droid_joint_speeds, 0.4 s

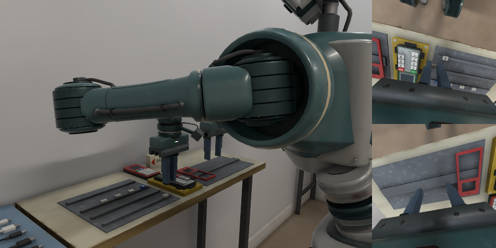R joints 83 49 -91 111 -97 86 -118, 424 -195 59, 0 0 -100, 0 100 0, 55. L joints 81 30 -91 112 81 -88 82, 385 70 53, 0 0 -100, 0 100 0, 14. Torso joints 343. Base. Camera -149 642 341, 63 -76 -17, -76 -65 2

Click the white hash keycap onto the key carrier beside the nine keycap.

[0.05, 0.00, -0.05, 0.00, 0.02, -0.02, 0.01, 0.50, 0.02, -0.54, -0.06, -0.27, 0.01, 0.02, 0.28, 0.91, -0.002, 0.000, 0.000, 0.000]
